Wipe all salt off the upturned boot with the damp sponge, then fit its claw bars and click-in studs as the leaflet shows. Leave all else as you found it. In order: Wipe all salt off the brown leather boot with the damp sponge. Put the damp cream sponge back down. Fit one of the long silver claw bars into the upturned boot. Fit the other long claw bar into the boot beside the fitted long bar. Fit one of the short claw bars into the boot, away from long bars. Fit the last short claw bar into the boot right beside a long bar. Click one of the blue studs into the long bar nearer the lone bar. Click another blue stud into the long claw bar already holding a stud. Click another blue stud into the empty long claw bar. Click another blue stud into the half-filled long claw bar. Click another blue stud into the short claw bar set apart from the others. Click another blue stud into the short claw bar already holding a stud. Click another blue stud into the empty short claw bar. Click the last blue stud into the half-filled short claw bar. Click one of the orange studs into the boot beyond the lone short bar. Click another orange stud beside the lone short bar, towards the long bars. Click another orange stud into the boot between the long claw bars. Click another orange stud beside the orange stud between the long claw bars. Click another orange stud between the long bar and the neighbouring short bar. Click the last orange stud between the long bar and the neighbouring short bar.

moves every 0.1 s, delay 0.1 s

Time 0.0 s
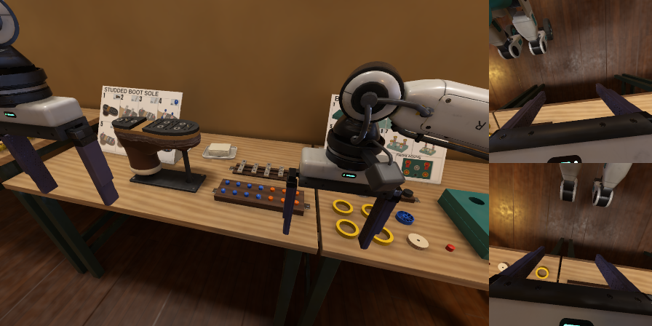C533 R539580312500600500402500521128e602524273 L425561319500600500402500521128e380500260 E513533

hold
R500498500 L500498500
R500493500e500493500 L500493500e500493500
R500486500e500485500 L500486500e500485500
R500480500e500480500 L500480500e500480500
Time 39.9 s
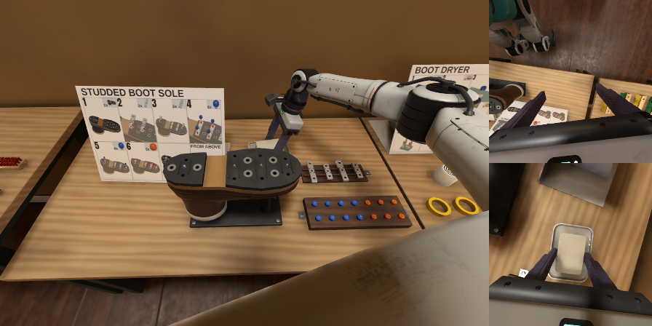C552 R525635377475597495482500598072e580551318 L389554271500600500405500468128e380493197 E482552

R505460495501493499460
R513468490502485498460
R520481484503476497460
R523490482504472496464
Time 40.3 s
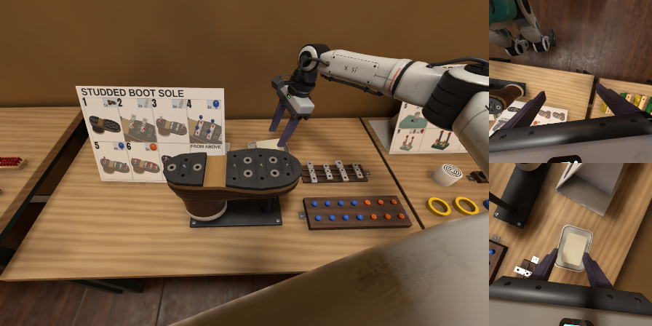C552 R529621374478597494465498594053e587543318 L389554271500600500405500468128e380493197 E482552

R523494481504471496500
R523495481504471496500
R524495482504471496500
R524496482504471496500e519492490
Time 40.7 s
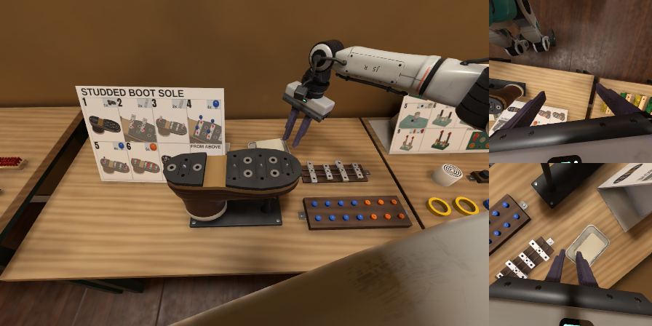C552 R538618366485599493432495573028e596540314 L389554271500600500405500468128e380493197 E482552

R523497482504471496500e519492489
R523498482504471496500e520495487
R523502482503472496500e520496486
R523511483503473496500
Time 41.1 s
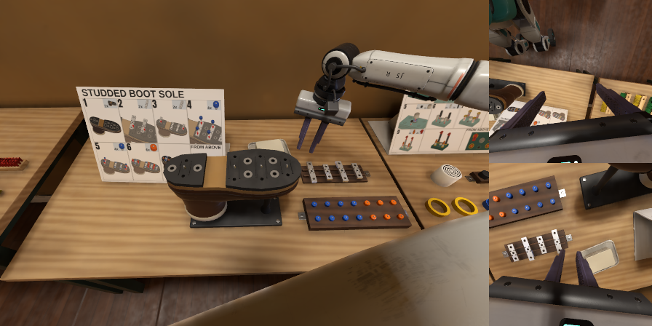C552 R550617357495600496405496530028e606538309 L389554271500600500405500468128e380493197 E482552

R520520485503475497500
R514527489502482498500
R507529495501491499500
R502523498
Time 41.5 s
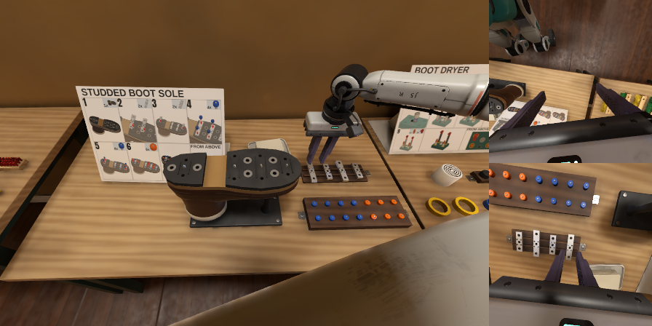C552 R558626352500600500400500498028e612538304 L389554271500600500405500468128e380493197 E482552

R501514499500499500500
hold
R500501500
hold
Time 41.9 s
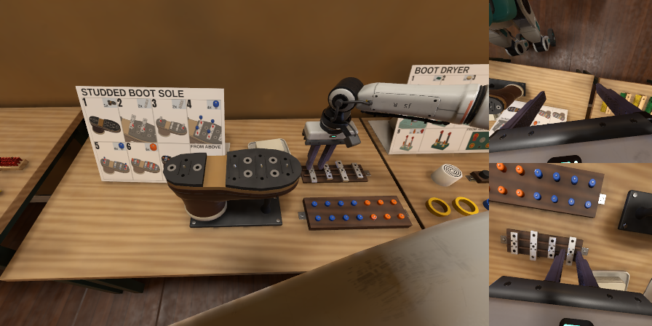C552 R559631352500600500400500496028e612541304 L389554271500600500405500468128e380493197 E482552

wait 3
R500509500
R500517500
R500516500
R500510501
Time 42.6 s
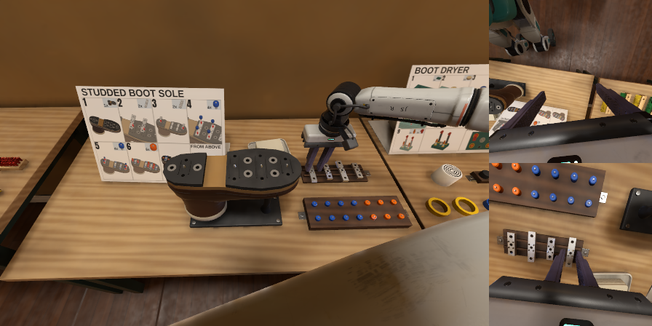C552 R558635352500600500400500496028e611542304 L389554271500600500405500468128e380493197 E482552

R500505500
hold
hold
R500500500500500500472
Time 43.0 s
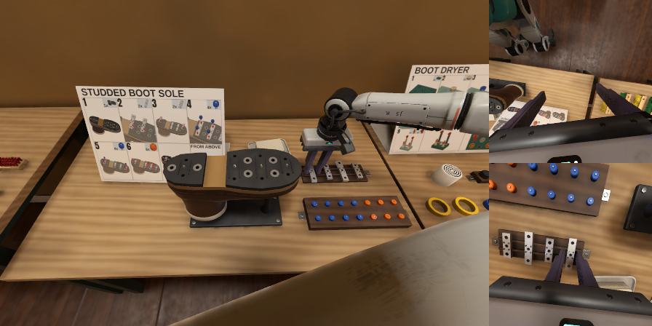C552 R558638352500600500400500496028e610543305 L389554271500600500405500468128e380493197 E482552

hold
hold
hold
hold
hold
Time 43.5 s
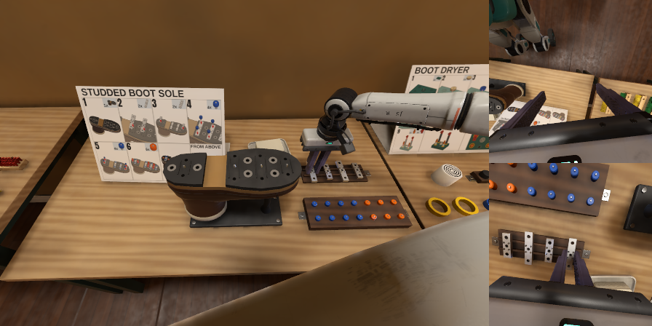C552 R558638352500600500400500496016e610543304 L389554271500600500405500468128e380493197 E482552

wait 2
R500486500
R499470500
R497457499
R495450497
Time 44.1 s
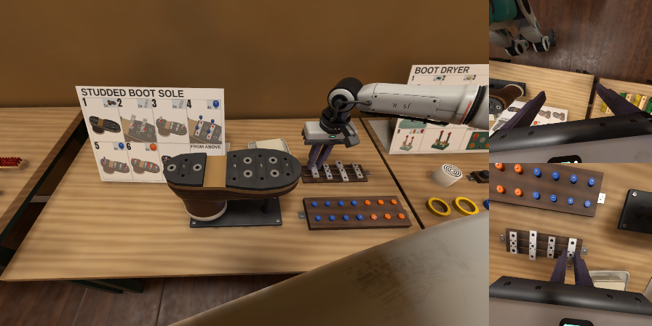C552 R558629352500600500400500496016e612541304 L389554271500600500405500468128e380493197 E482552

R491447495
R489447493500501499500e501481501
R488448493
R487449492
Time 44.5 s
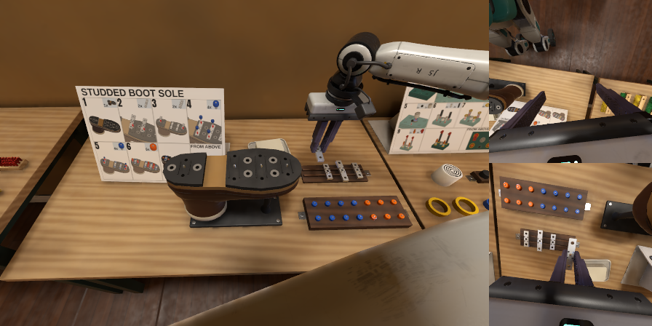C552 R554605349500600501400500497016e614534303 L389554271500600500405500468128e380493197 E482552

R481451490
R474456486
R466465482
R460474478
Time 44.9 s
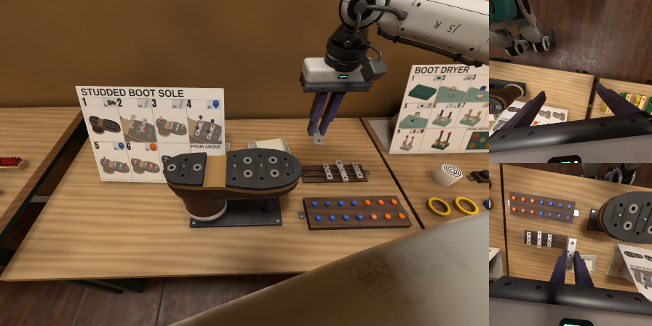C552 R544585344500600501400500497016e610527306 L389554271500600500405500468128e380493197 E482552

R456484476
R454493474e472492517
R452498474e468491517
R452500474
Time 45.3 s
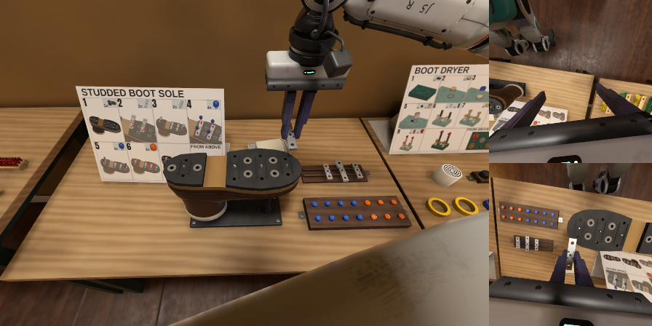C552 R525579332501600500400501497016e598523313 L389554271500600500405500468128e380493197 E482552

R452500474
R453500474
R459500477
R467501482
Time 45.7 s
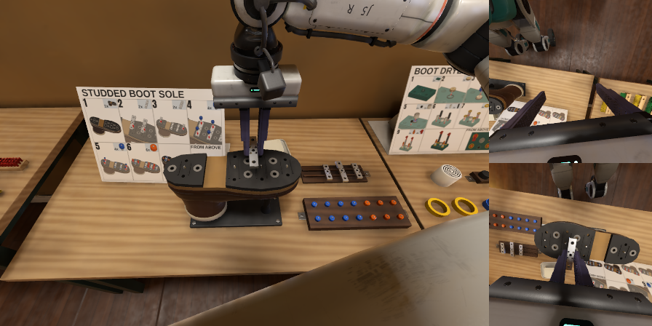C552 R504579321501600500400501497016e580521320 L389554271500600500405500468128e380493197 E482552

R480505489
R491508495
hold
R499501500500500501500
